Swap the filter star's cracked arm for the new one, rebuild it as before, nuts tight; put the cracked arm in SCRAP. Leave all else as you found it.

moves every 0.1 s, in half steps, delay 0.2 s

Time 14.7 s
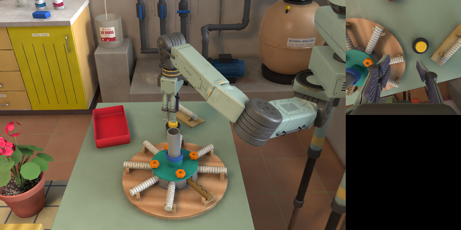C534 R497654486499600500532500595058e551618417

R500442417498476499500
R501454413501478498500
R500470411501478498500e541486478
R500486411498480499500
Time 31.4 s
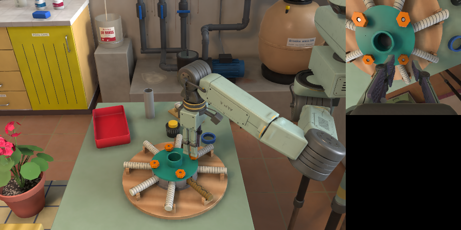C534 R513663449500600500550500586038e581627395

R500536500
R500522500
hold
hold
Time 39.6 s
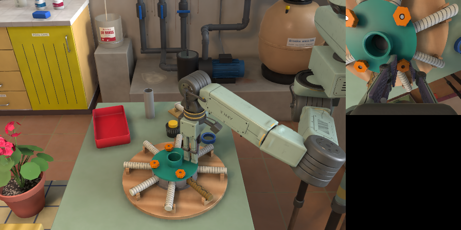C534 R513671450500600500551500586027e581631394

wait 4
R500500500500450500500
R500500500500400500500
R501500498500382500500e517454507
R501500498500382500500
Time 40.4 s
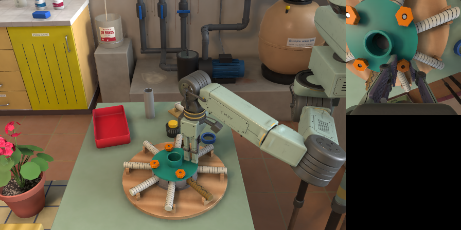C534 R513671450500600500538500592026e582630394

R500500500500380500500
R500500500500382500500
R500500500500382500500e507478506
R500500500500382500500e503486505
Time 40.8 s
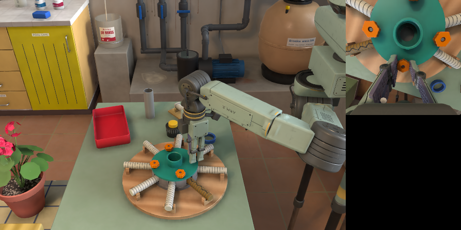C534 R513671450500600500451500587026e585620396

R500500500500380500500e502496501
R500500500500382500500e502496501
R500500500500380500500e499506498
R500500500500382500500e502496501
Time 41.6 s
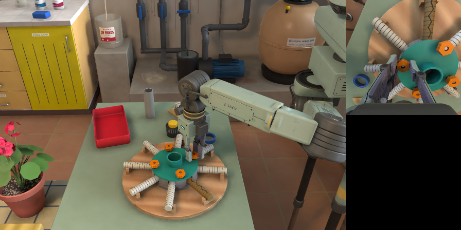C534 R513671449500600500426500433026e586616397

R500500500499382502500e502498501
R500500500499380502500e501504498
R500500500500380500500e500500500
R500500500500380500500e499498502
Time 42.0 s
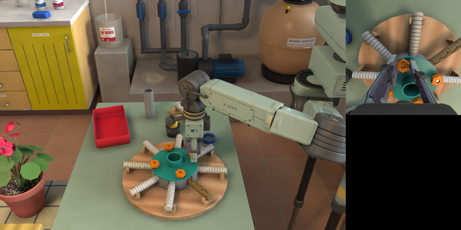C534 R513671449500600500505500400026e586616397

R500500500500378500500e501496502
R498500499500380500500e496506499
R498500499500382500500e498500499
R498500499500380500500e498504499
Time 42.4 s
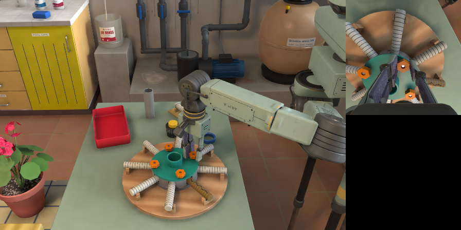C534 R513671449500600500582500443026e587616397

R498500499500378500500e503490503
R498500499500390500510
R498500499500430500507
R500500500500474500500
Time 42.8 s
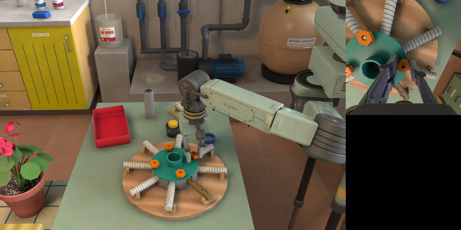C534 R513670450500600500596500528026e587616397

hold
R500500500500508500500
R500500500500550500500
R500500500500596500500e487542486
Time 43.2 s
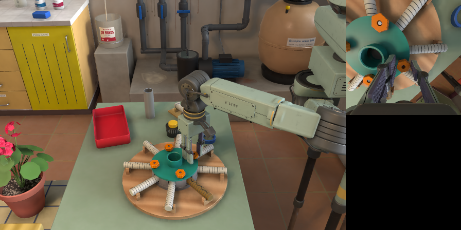C534 R513670449500600500583500556034e588612399

R500500500500616500500
R500500500500616500500
R500500500500620500500
R500500500500618500500
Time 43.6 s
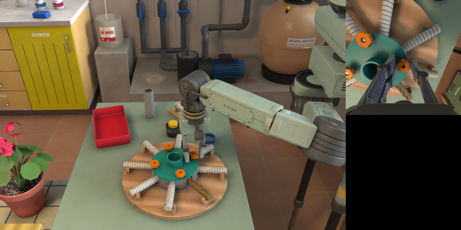C534 R513670449500600500600500501034e586619396

R500500500498620499500e492516498
R500500500498620501500e500500500
R500500500500618500500e504492501
R500500500500620500500e502496501
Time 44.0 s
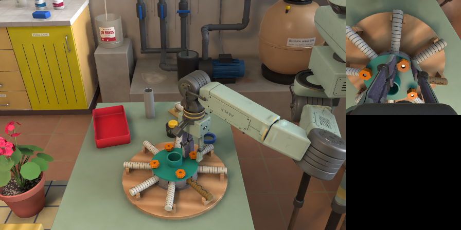C534 R513670449500600500562500422034e583626395

R500500500500618500500e502496501
R500500500500620500500
R500500500500620500500e500500500
R500502500500620500500e500500500
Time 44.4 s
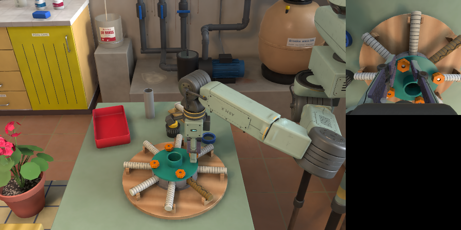C534 R513670449500600500479500402034e583625395

R500500500500620500500e501492502
R500500500500620500500e498502501
R500500500500618500500e502494501
R500500500500616500500
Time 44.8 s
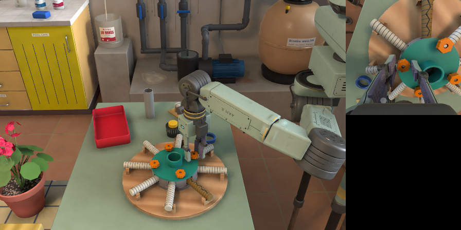C534 R513670450500600500410500457034e583625395

R500500500500620500500e500500500
R500500500500620500500e499498502
R500500500498620499500e501490502
R500500500500618500500e498500501
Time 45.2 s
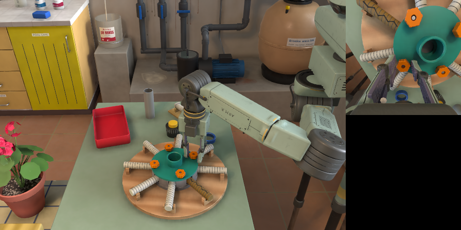C534 R513670449500600500410500543034e583626395

R500500500500618500500e498504499
R500500500500620500500e500500500
R500500500500616500500
R500500500500610500488
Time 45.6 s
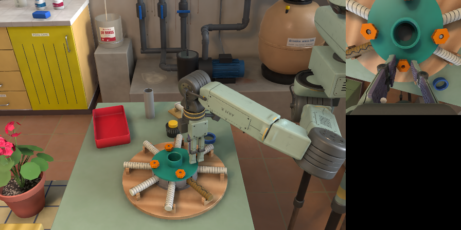C534 R513670449500600500479500598034e583626395

R500500500500572500500
R500500500
hold
hold
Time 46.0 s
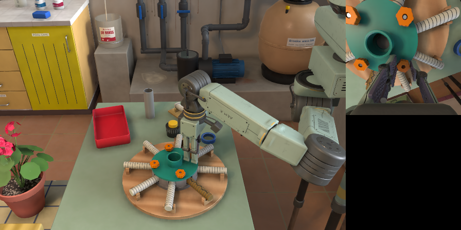C534 R513670449500600500550500587027e582630394

R500500500500500500493
R500500500500500500504
hold
hold
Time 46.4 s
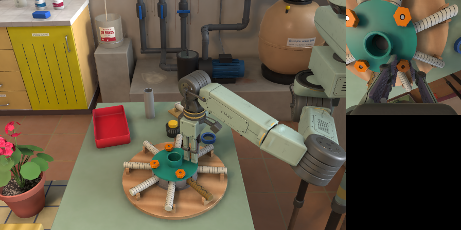C534 R513670449500600500551500586026e581630394

hold
hold
R500500500500450500500
R500500500500400500500e513460506
R500500500500384500500
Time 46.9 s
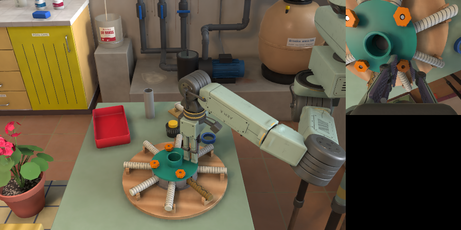C534 R513670449500600500546500589026e581630394

R500498500500382500500
R500498500500382500500
R500498500500380500500
R500498500500380500500e507478506
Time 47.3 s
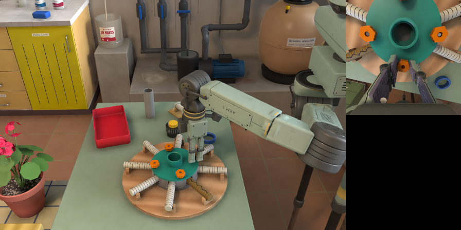C534 R513670449500600500462500593026e584622396

R500498500500382500500e501494502
R500498500500380500500e500502500
R500498500500380500500e502496501
R500498500500380500500e500498500
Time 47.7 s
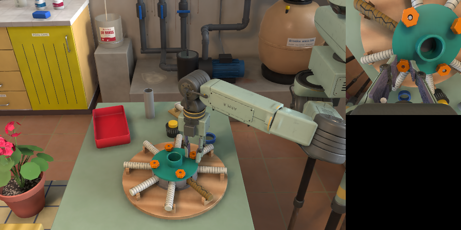C534 R513670449500600500404500529026e586617397

R500498500500382500500e499504498
R500498500500378500500e500500500
R500498500500378500500e502498501
R500498500500382500500e501494502
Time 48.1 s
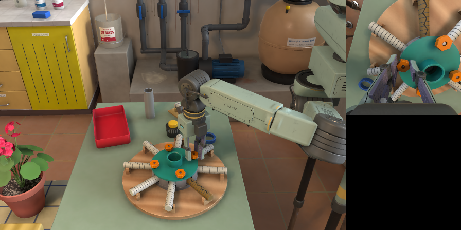C534 R513670449500600500418500442026e586617397

R500496500500382500500e498504499
R500496500499382502500e500500500
R500496500499380502500e498502499
R498496499500380500500e501492502
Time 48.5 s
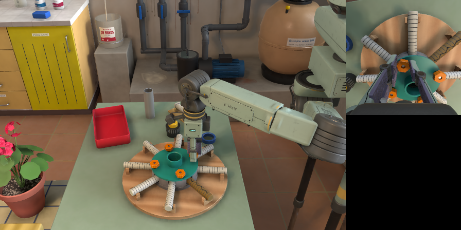C534 R513670449500600500494500400026e586617397

R498496499500382500500e499496502
R500496500499378502500e500502500
R500496500499380502500e500500500
R500496500500382500500e501494502
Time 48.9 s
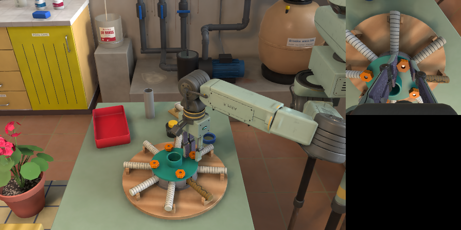C534 R513670449500600500575500434026e586616397

R500496500500380500500e501492502
R500496500500380500500
R500496500500390500500e511462513
R500496500500430500500
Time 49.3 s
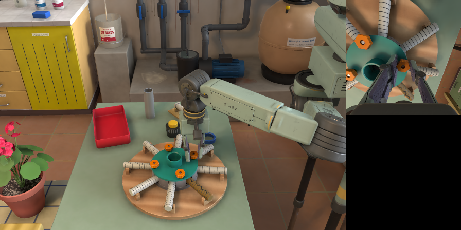C534 R513670449500600500599500517026e586616397

R500496500500474500500
hold
hold
R500498500
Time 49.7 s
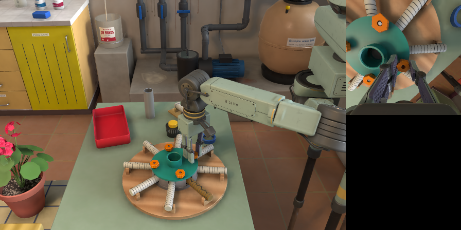C534 R513670449500600500583500556026e588611399

R500500500500500500510
R500500500500500500507
hold
hold
R500500500500510500500
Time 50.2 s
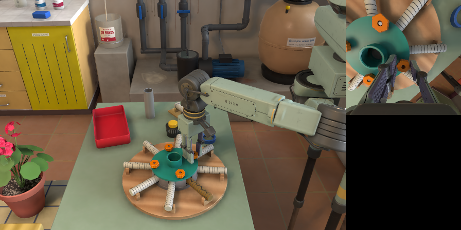C534 R513670449500600500583500556033e588611399

R500500500500550500500
R500500500500594500500
R500502500498616499500
R500500500500618500500e483550487
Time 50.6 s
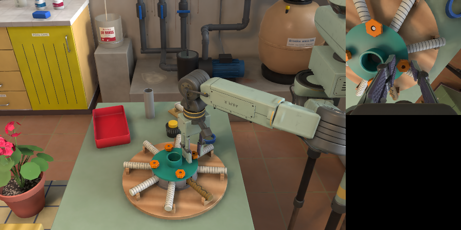C534 R513670450500600500594500533034e587612398

R500500500500620500500
R500500500500618500500
R502500501500618500500e497512497
R500500500500620500500
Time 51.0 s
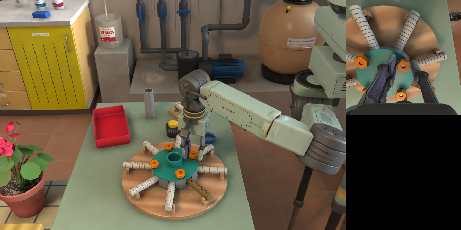C534 R513670449500600500585500447034e584623396

R501500498498618499500e500500500
R500502500500618500500e500500500
R500500500500620500500e504494499
R500500500500618500500e500500500
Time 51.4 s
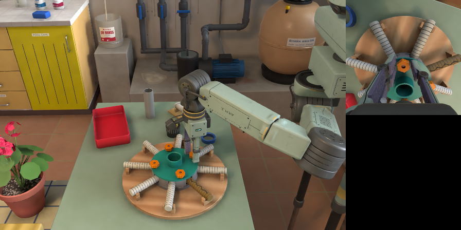C534 R513670449500600500511500401034e583626395

R500500500500618500500e502496501
R500500500500620500500e500502500
R500500500500618500500e498504499
R500500500500620500500e498504499
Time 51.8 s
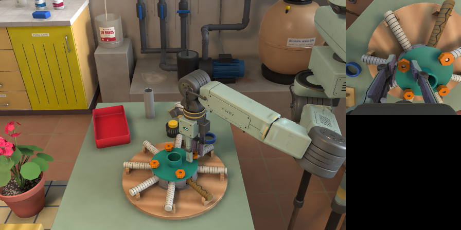C534 R513670449500600500430500429034e583625395

R500500500500618500500e500498500
R500500500500622500500e502496501
R500500500500618500500e502496501
R500500500500616500500e502496501
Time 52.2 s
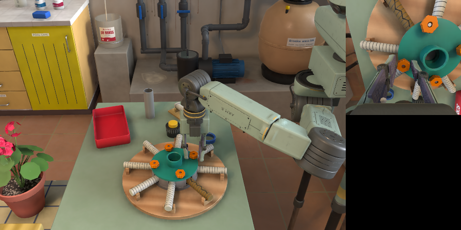C534 R513670449500600500401500512034e583626395

R500500500500618500500e496508499
R500500500500620500500e498502501
R500500500500620500500e498502501
R500500500500620500500e502496501
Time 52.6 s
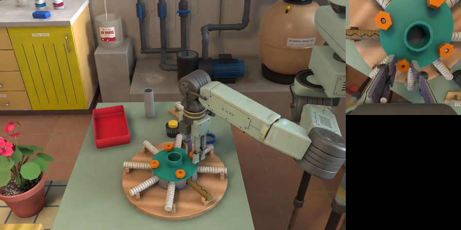C534 R513670449500600500447500585034e583626395

R500500500500618500500
R500500500500610500488e490524497
R500500500500572500500
hold
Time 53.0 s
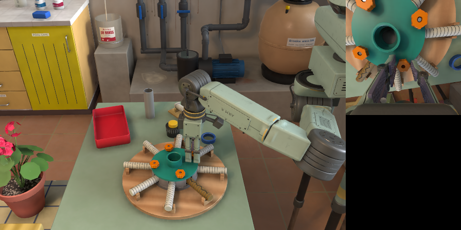C534 R513670449500600500532500595034e583627395

hold
hold
R500500500500500500500
R500500500500492500493
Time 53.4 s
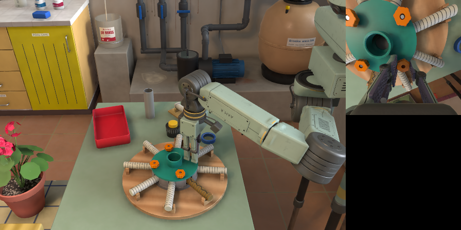C534 R513670449500600500551500586027e582629394

R500500500500450500504
R500498500500406500500
R500498500500386500500
R500498500500382500500e516452511
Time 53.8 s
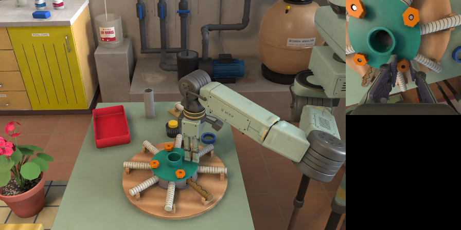C534 R513670449500600500527500596026e583628395

R500498500500380500500
R500496500500378500500e508470508
R500496500500382500500e503486503
R500496500500380500500e501492502
